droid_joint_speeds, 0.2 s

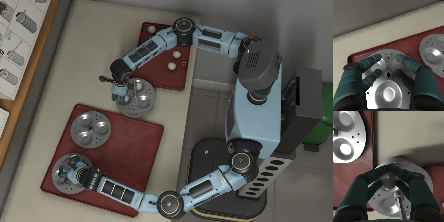R joints 84 20 -87 69 -99 85 -37, 580 -96 839, 9 -1 -100, -8 -100 0, 0, tips 19 -6 130, 19 7 130, -19 23 131, -19 -22 131. L joints 71 39 -80 56 -86 34 -111, 730 248 817, 65 -36 -67, -48 -88 0, 28, tips 19 22 131, 19 -22 131, -19 -23 131, -19 23 131. Torso joints 608. Base. Camera 305 699 2390, 4 -44 -90, -99 -14 3

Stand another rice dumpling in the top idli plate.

[0.01, 0.00, 0.00, 0.00, 0.00, 0.01, -0.01, 0.94, 0.000, -0.056, 0.010, 0.000, 0.054, 0.011, 0.000, 0.019, 0.004, 0.000, -0.024, 0.006, 0.00, 0.00, 0.00, 0.00, 0.00, 0.00, 0.00, 0.75, 0.000, 0.000, 0.000, 0.000, 0.000, 0.000, 0.000, 0.000, 0.000, 0.000, 0.000, 0.000, 0.000, 0.000, 0.000, 0.00]
